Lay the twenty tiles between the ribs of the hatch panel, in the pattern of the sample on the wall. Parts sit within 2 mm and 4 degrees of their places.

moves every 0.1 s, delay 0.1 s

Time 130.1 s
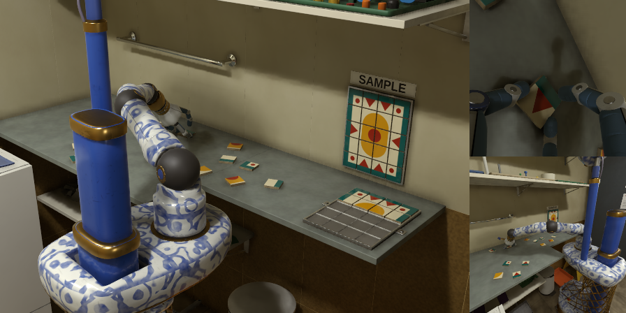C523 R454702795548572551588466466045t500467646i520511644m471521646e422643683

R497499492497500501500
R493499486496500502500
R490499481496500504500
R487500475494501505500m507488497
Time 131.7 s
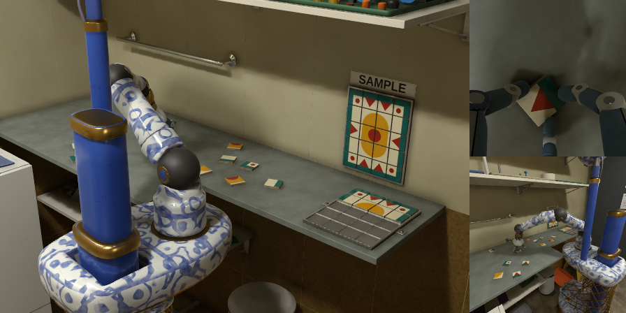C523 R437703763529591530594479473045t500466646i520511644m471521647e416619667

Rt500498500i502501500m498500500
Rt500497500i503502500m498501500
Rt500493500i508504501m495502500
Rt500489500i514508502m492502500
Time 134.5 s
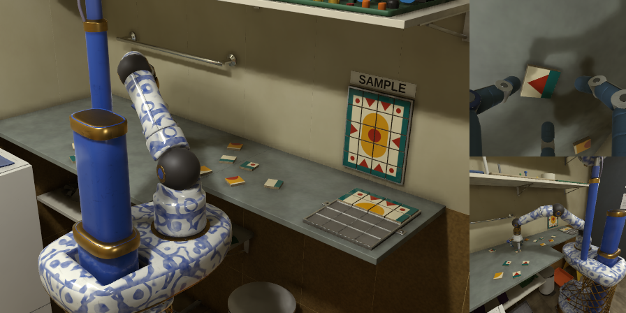C523 R437696762519596520574473561073t500455647i539522647m461523646e430613672

R500500500490470499500
R501500500491470499500
R501500500492470499500
R500500500492470500500e509503506
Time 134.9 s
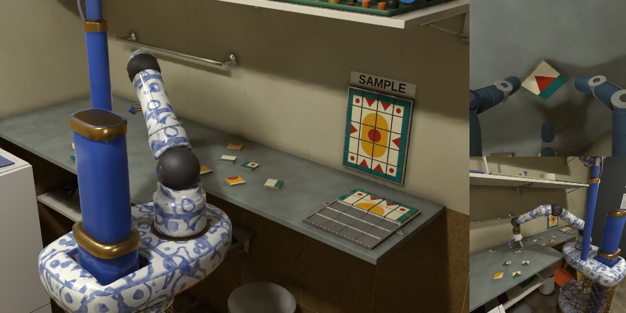C523 R437696762514598515540481590073t500455647i539522647m461523646e436614675

R500500500492470500500
R500500500493470500500
R500500500493470501500
R501500500493469501500
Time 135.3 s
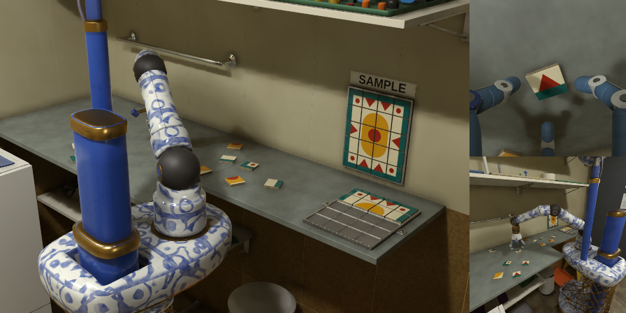C523 R437696762509599509498491600073t500455647i539522647m461523646e440615678

R501500500494469501500
R500500500494469502500
R500500500495469502500
R500500500495471503500
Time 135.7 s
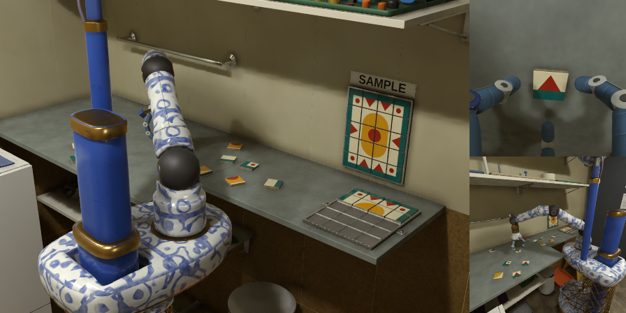C523 R437696762504600504455498589073t500455647i539522647m461523646e445617681

R500500500496475503500
R500500500497479502500
R500500500498485501500
R501500500499491501500
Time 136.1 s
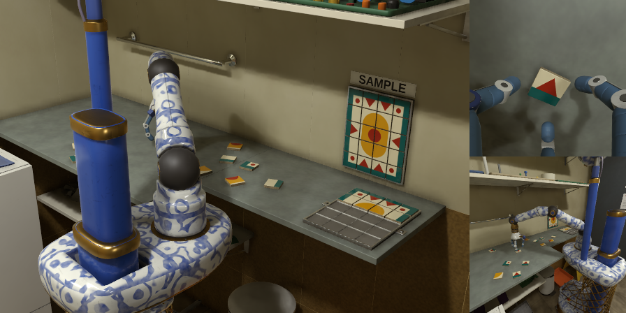C523 R437696762501600500430500571073t500455647i539522647m461523646e448619683

R501500500499496501500
hold
hold
hold
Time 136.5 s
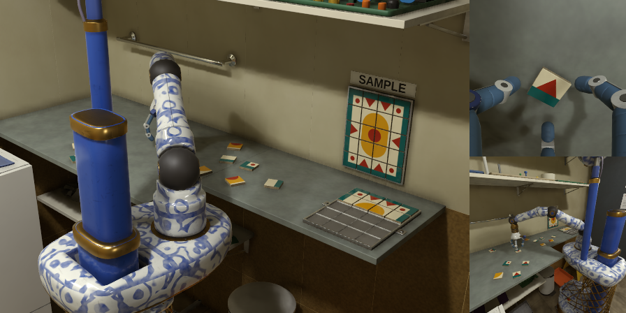C523 R437696762500600500427500568073t500455647i539522647m461523646e449620683

hold
R500507500501501500500
R501514501501502500500
R501517501500502500500
R501516500
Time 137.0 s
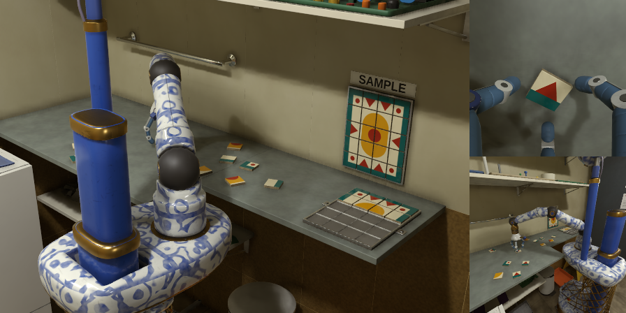C523 R437701762500600500428500570073t500455647i539522647m461523646e449621684

R500513499
R500509500
hold
R500502500
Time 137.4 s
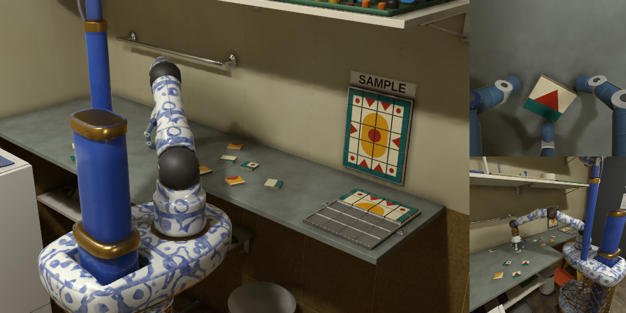C523 R437704762500600500429500570073t500455647i539522646m461522646e449622685

hold
Rt500506500i495498500m505497500
Rt500511500i490495500m510494500
Rt500512500i490494500
Rt500512500i490494500m510494500
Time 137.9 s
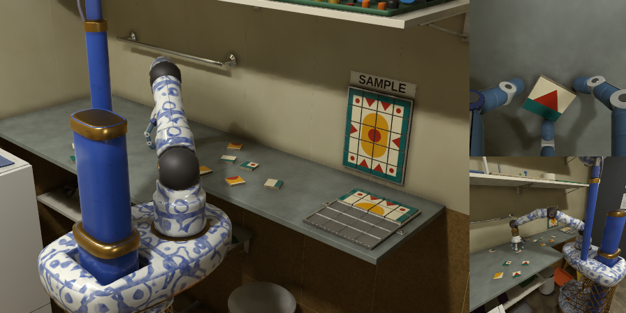C523 R437704762499600500429499570059t500465647i534520647m468519646e449622684

Rt500512500i489494500m510494500
Rt500501499i497499499m502499499
Rt500502498i493496498m506497498
Rt500504497i489494496m510495496
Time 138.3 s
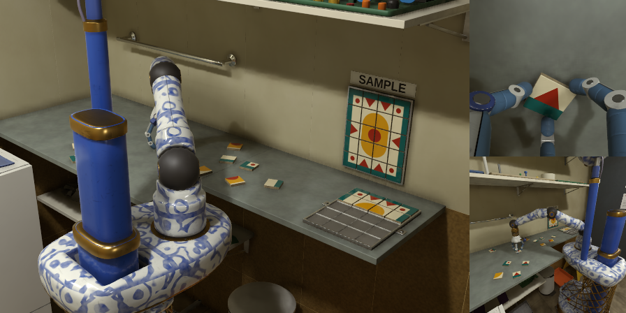C523 R437704762499600500429499570053t500469646i533519647m470517646e449622684

hold
hold
R501496500i490496498
R502490499
R508482498500501499500i489496498
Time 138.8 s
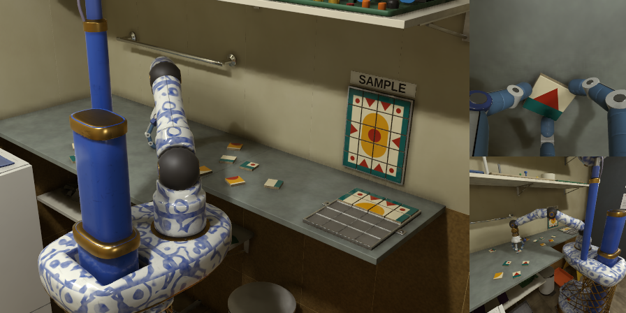C523 R437703762500600500429500570051t500470646i532518646m470516646e449621684

R516479495500503499500m510497498
R528480492500506499500
R540483488500508499500
R552489483500510499500
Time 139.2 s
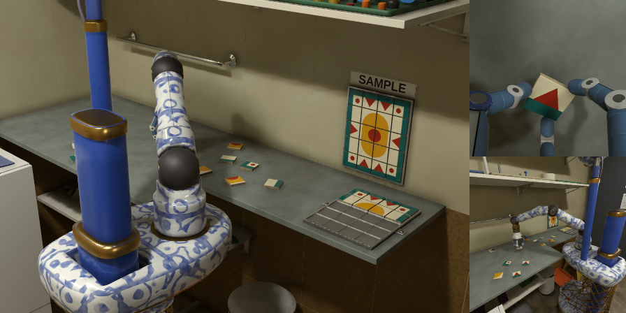C523 R446696760501600500433500574051t500470646i532518647m470517646e453614680

R561495479499512499500
R564498476499514499500e520481485
R565499474499514499500
R563499471500513498500
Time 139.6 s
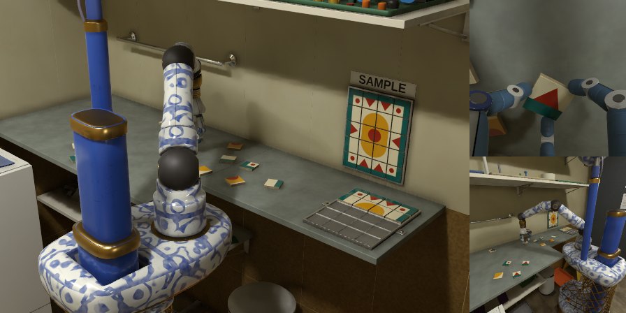C523 R471694751502600500447501585051t500470646i532518647m470517646e463605674

R563499469500513498500
R561499467499513498500
R561499466499514498500
R560500464500514498500
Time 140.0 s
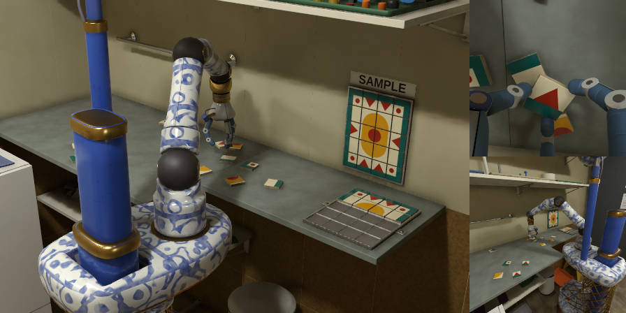C523 R497694738504600499464502593051t500470646i532518647m470517646e471599667

R559499463500513498500
R557499461500513499500e516493488
R557499460500514499500
R555500458500513498500t500504499i489496497m511498497
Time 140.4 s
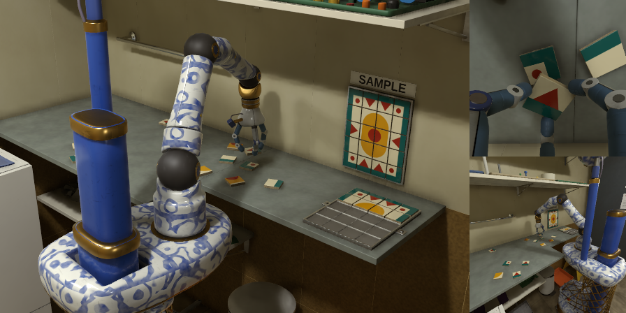C523 R521694723505600499483502599051t500470646i532518647m470517646e479596662

R554500457500513498500
R553499455500513498500
R553499453500514498500m511497497
R550499452500513498500t500503499
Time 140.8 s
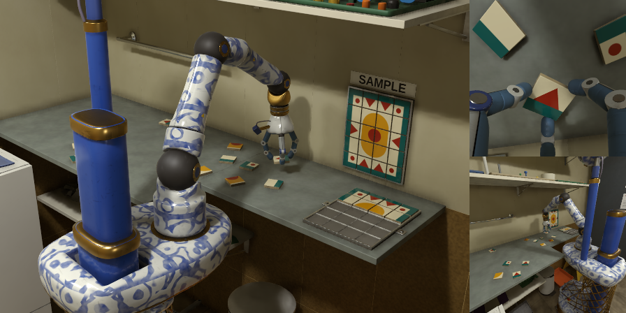C523 R544694705507600499502501600051t500470646i532518647m470517646e487594656

R548500451500513498500
R547500450501514498500i488497497e518502491
R546500449501514498500
R544499448500513498500
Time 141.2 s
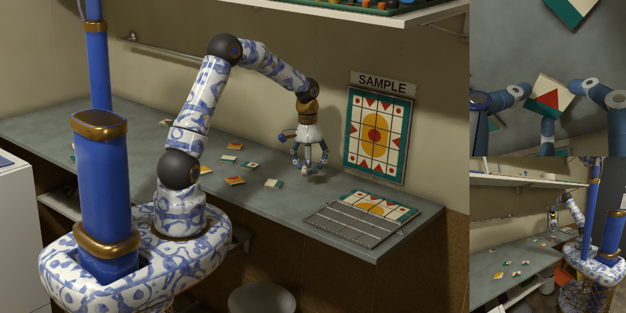C523 R564694684509600498522500598051t500470646i532518647m470517646e495595652

R544499446500513498500i489497497
R542500444501513498500
R540500443501513497500
R538500442501513497500i488496497
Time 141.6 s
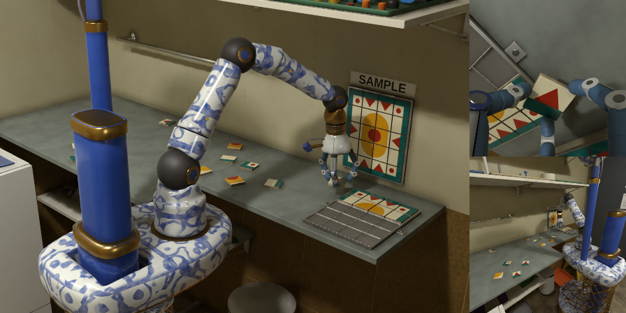C523 R582694661511599497540498592051t500470646i532518647m470517646e505597646

R537499442501514498500
R536500440501514498500
R533501441501513498500e524512483
R527501448501511498500e521511485
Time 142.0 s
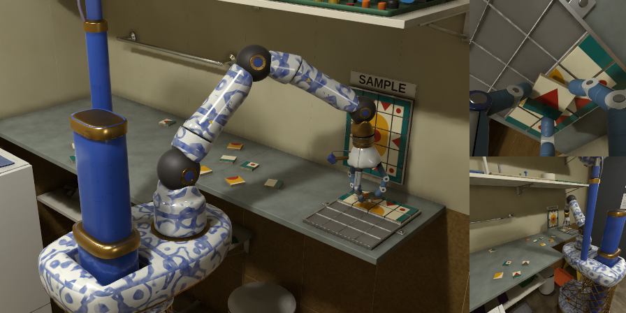C523 R598694637513599497557495582051t500470646i532518647m470517646e516601638

R521501458501509498500e516509486
R514501470501506498500i488497497e511506489
R508501481500504499500t500502500
R504500492
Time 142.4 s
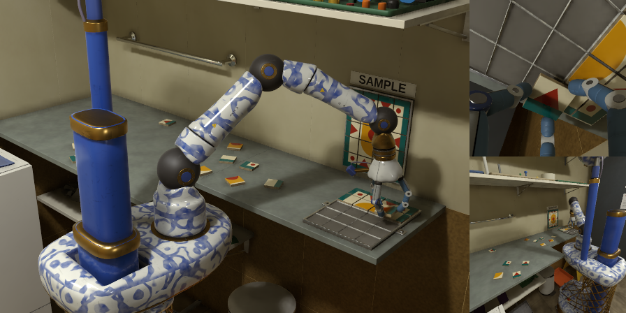C523 R606695621514599497566493575051t500470646i532518647m470517646e522605634

R501500497
Rt500503499
hold
hold
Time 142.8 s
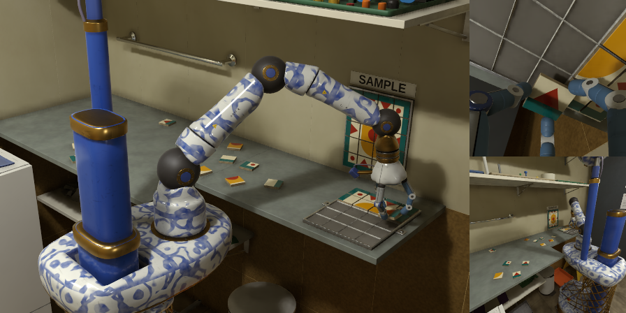C523 R607695620514599496566493574051t500470646i532518647m470517646e522605634

hold
hold
R499500501
hold
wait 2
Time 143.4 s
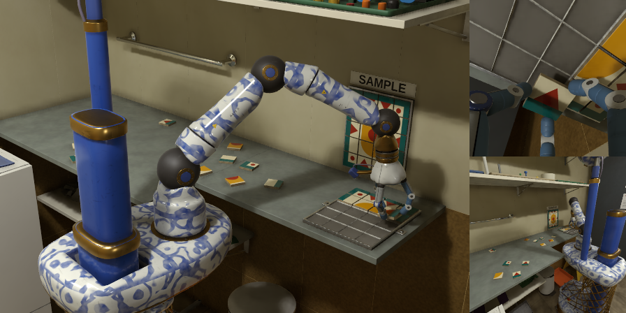C523 R606695620514599496566493574051t500470646i532518647m470517646e522605634

R500506499501501499500
R499512498502502499500
R499515498t500502500
R500513499m512498497
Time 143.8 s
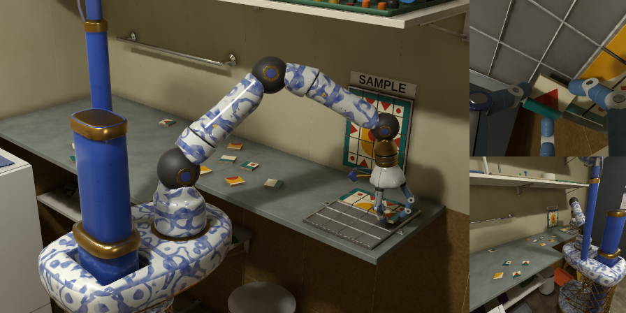C523 R606699619515599498568491573051t500470646i531518647m470517646e523606633

R500510500
R499506500t500502499
R497502500
R497500500
